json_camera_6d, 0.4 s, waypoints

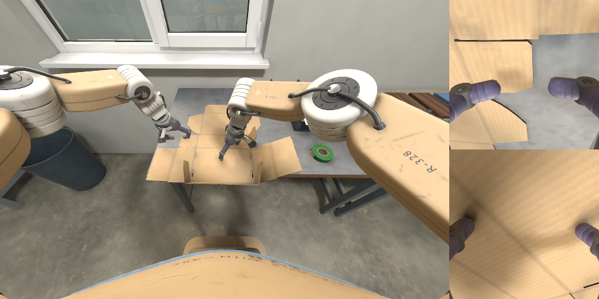R 23 3 653, -13 52 84, -63 61 -47, 94, tips 0 -55 146, 0 56 145. L -203 -49 672, 13 41 90, -99 4 12, 39, tips 0 28 130, 0 -28 130. Base. Head 0 52. Camera 534, 0 -61 -79
{"right": {"position": [0.023, 0.003, 0.653], "rotation": [0.766, 0.592, -0.250, -0.630, 0.615, -0.475], "gripper": 0.094, "thumb": [0.000, -0.055, 0.146], "index": [0.000, 0.056, 0.145]}, "left": {"position": [-0.203, -0.049, 0.672], "rotation": [-0.015, 0.909, -0.416, -0.992, 0.039, 0.121], "gripper": 0.039, "thumb": [0.000, 0.028, 0.130], "index": [0.000, -0.028, 0.130]}, "base": [0.000, 0.000, 0.000], "head": [-0.001, 0.907]}

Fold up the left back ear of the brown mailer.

{"right": {"position": [0.023, 0.011, 0.660], "rotation": [0.765, 0.592, -0.254, -0.632, 0.616, -0.470], "gripper": 0.092, "thumb": [0.000, -0.054, 0.146], "index": [0.000, 0.054, 0.147]}, "left": {"position": [-0.200, -0.049, 0.674], "rotation": [-0.014, 0.909, -0.416, -0.992, 0.040, 0.121], "gripper": 0.040, "thumb": [0.000, 0.029, 0.130], "index": [0.000, -0.028, 0.131]}, "base": [0.000, 0.000, 0.000], "head": [-0.001, 0.904]}
